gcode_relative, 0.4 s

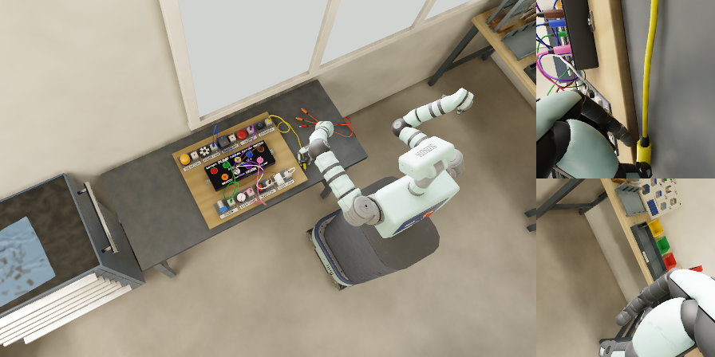R 270 -518 1060, -25 -4 -97, 17 -99 0, 11, tips 13 23 104, 13 55 105, 5 37 62. L 436 219 839, -69 24 -69, -34 -94 0, 10, tips 13 -23 104, 13 -56 105, 5 -36 62. Base. Camera -66 854 2694, 26 -22 -94, -47 -88 7

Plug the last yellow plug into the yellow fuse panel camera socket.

T2 G91 G1 X0.4 Y-0.8 Z-8.3 A0.0 B0.0 C0.0 S9.1
T2 M100 (thumb) -0.1 -1.6 0.0
T2 M100 (index) -0.1 2.1 -0.5
